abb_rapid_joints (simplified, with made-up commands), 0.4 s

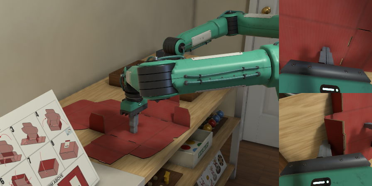R joints 84 30 -96 99 -94 68 -102, 578 -42 74, 4 25 -97, 14 96 25, 0. L joints 84 36 -103 92 84 -74 49, 611 180 15, 0 0 -100, 15 99 0, 0. Torso joints 588. Base. Camera 19 1403 664, 40 -85 -35, -90 -43 2
T_ROB_R: MoveAbsJ [84.1,29.8,-95.9,99.2,-93.7,67.8,-102.3], v10, fine, tool0;
T_ROB_R: g_MoveTo 0.0;
T_ROB_L: MoveAbsJ [83.9,36.2,-102.7,92.4,84.0,-73.8,49.3], v10, fine, tool0;
T_ROB_L: g_MoveTo 0.0;
Set_torso [587.6];
Set_base [0.0,0.0,0.0];

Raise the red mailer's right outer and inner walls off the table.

T_ROB_R: MoveAbsJ [82.5,27.8,-93.3,98.0,-93.6,63.6,-102.1], v150, fine, tool0;
T_ROB_L: MoveAbsJ [83.2,35.9,-103.1,91.9,83.5,-73.0,49.1], v20, fine, tool0;
T_ROB_L: g_MoveTo 5.0;
Set_torso [586.7];
